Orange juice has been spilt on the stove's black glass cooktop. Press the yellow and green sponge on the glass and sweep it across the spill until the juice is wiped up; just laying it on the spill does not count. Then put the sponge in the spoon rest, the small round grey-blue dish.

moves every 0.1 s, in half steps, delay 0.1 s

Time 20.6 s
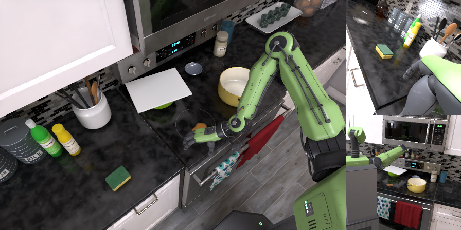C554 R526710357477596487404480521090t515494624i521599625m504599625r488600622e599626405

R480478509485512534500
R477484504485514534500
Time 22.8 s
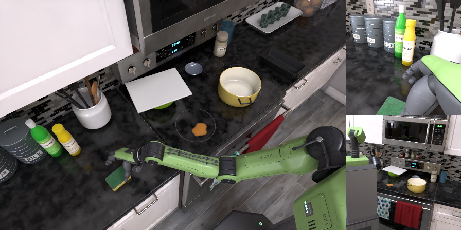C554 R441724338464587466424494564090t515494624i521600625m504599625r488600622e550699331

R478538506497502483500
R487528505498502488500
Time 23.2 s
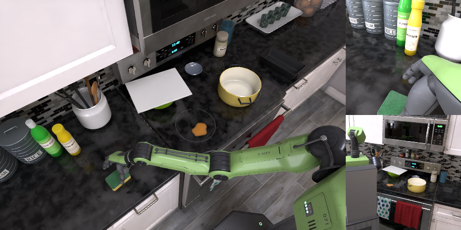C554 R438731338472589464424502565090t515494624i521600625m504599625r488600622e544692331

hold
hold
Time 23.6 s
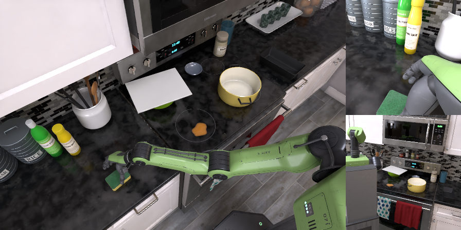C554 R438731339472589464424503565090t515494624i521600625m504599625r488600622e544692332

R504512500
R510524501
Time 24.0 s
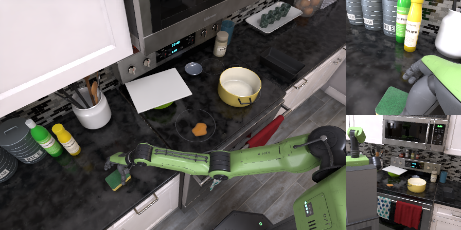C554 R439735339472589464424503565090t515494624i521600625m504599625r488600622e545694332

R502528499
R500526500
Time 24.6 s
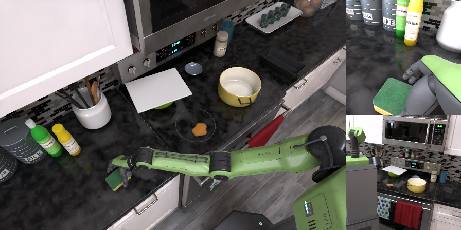C554 R439741339472589464424503565090t515494624i521600625m504599625r488600622e545694332

hold
Rt500509500i500492500m500492500r500492500
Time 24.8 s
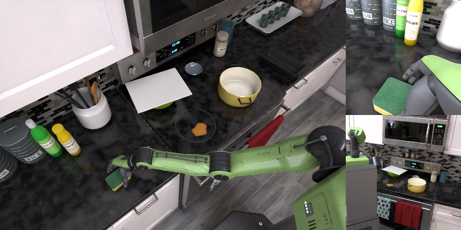C554 R439741339472589464424503565090t515494624i521600625m504599625r488600622e545694332

Rt500513500i500488500m500488500r500488500
Rt500512500i500489500m500488500r500488500
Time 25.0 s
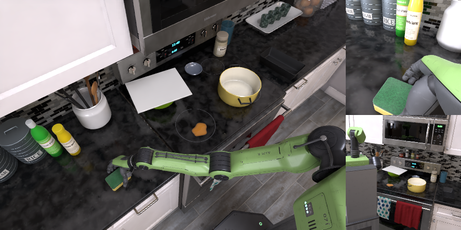C554 R439741339472589464424503565074t515502624i521591626m504592625r488592622e545694332

Rt500511500i500489500m500489500r500489500
Rt500506500i500497500m500498500r500495500
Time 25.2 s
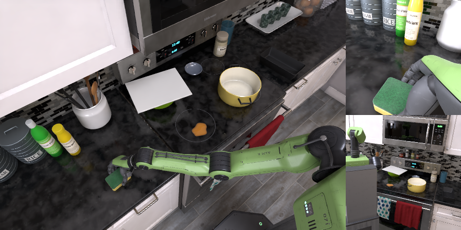C554 R439741339472589464424503565062t515508624i521585626m504585625r488585622e545694332

Rt500502500i500498500m500498500
Rt500503500i500498500m500498500r500496500
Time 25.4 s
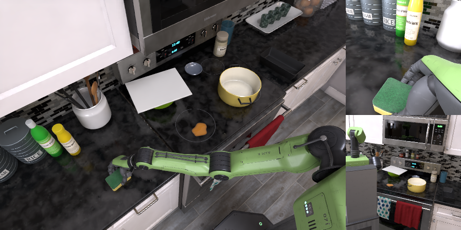C554 R439741339472589464424503565060t515510624i521585626m504585625r488583622e545694332

Rt500512499i500493499m500495499
Rt501520498i500488499m500493499r500496500
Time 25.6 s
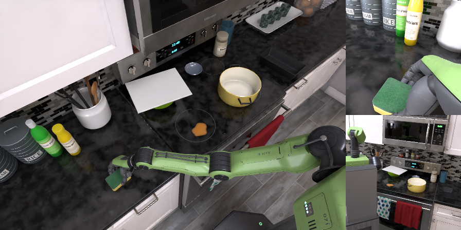C554 R439741339472589464424503565055t516512624i521582625m504583625r488581622e545694332

Rt501522497i500487499m500492499r500496500
R500496500t500516497m500492499r500494500
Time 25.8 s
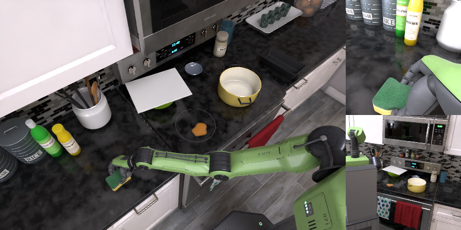C554 R439741339472589464424503565042t516521624i521577625m504579625r488579622e545694332

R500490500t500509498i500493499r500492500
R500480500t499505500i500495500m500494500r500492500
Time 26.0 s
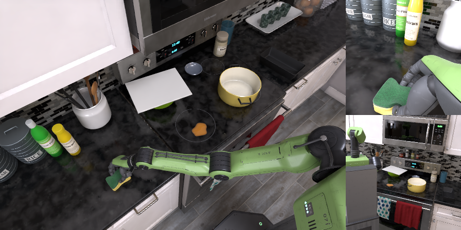C554 R439740339472589464424503565037t516523623i521574625m504576625r487576622e545694332

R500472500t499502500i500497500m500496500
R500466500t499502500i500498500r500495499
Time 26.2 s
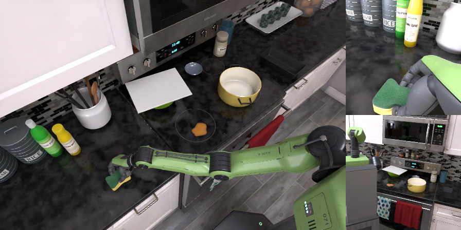C554 R439738339472589464424503565039t516520624i521573625m504575625r487573622e545694332

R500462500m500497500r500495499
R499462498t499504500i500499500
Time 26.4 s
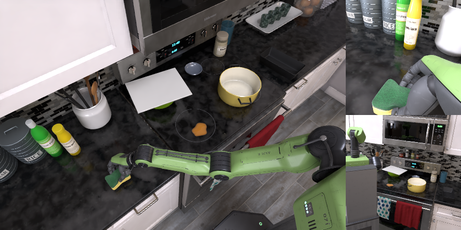C554 R439734339472589464424503565041t516518624i521574625m504574625r487572622e545694332

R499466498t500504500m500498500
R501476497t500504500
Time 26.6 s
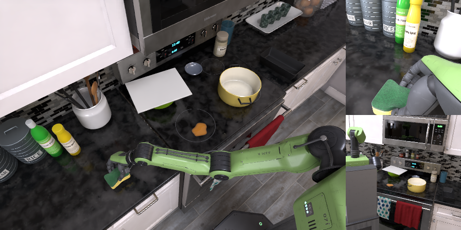C554 R439730339472589464424503565043t515516625i521574626m504574626r487571622e545694332

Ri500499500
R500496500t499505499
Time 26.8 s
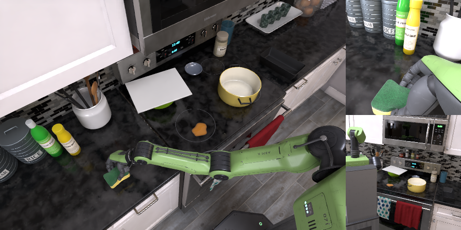C554 R439729339472589464424502565044t516515625i521574626m504574626r487570622e545694332

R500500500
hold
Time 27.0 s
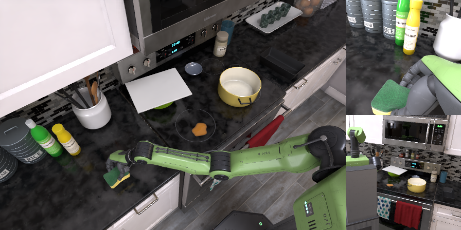C554 R439729339472589464424503565045t516515625i521575626m504574626r487570622e545694332

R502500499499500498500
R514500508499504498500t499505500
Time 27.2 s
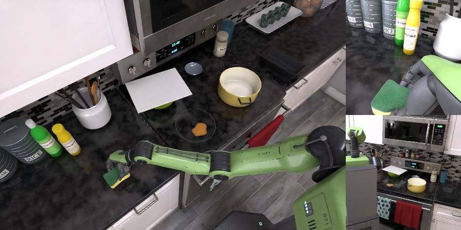C554 R439729339473589464424503565045t516515625i521575626m504574626r487570622e545694332

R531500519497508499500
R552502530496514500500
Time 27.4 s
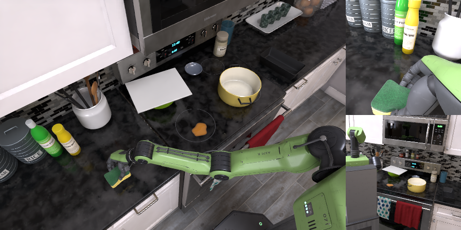C554 R442729340472589464426504567046t516514625i521575626m504574626r487570622e547696333

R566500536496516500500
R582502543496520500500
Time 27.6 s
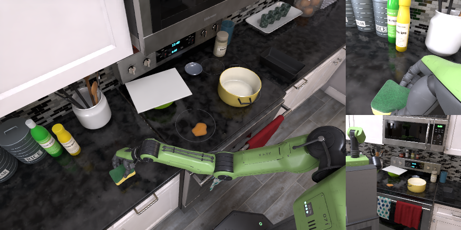C554 R449729344470589465430505572046t516514625i521575626m504574626r487570622e553702334

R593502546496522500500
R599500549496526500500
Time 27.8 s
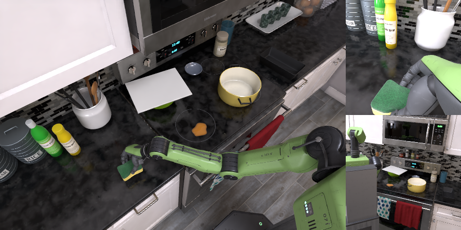C554 R458729349467588466436505577046t516514625i521575626m504574626r487570622e561708337

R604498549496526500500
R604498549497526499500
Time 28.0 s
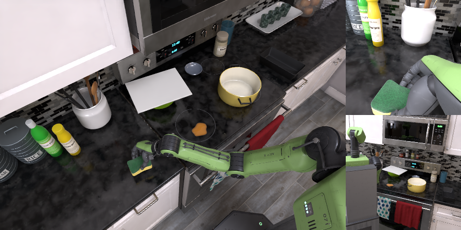C554 R468729354463587468444506582046t516514625i521575626m504574626r487570622e570712341

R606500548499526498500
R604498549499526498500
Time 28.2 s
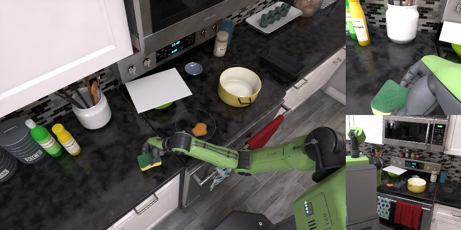C554 R479729359460587471451507587046t516514625i521575626m504574626r487570622e579715345

R604498549502528499500
R605496551502528499500
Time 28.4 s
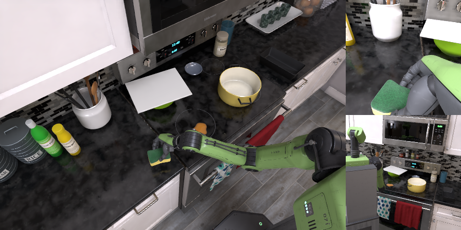C554 R489728364458587475460507591046t516514625i521575626m504574626r487570622e588717351

R607496550503528498500
R604498549503528498500
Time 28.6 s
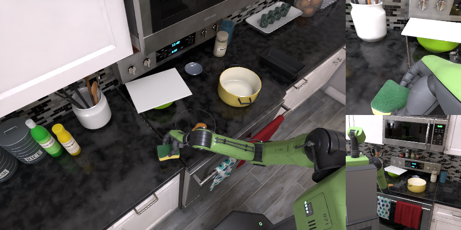C554 R500728369456588480469506595046t516514625i521575626m504574626r487570622e597716357

R602502550505530497500
R596508551504530495500
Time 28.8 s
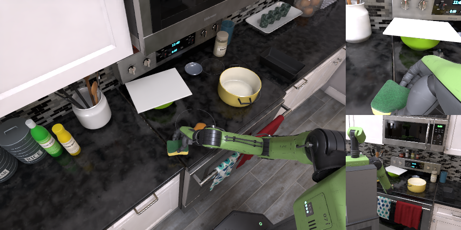C554 R511728375455588486479505598046t516514625i521575626m504574626r487570622e606714364

R586514550504528495500
R570522545502526496500
